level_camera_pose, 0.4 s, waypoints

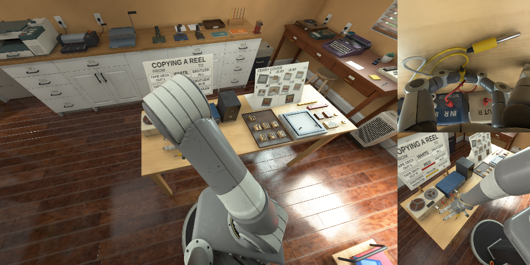R -93 805 460, -5 93 37, -100 -5 -1, 5, tips 0 -19 157, 30 126 156, 0 10 160, -30 126 155. Camera 811, 0 82 57, 100 0 0
R477701365495593537400495499005t500500500i500500500m500500500r500500500

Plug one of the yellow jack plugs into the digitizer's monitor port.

R477697357495592538400496498000t500517490i500499501m500472479
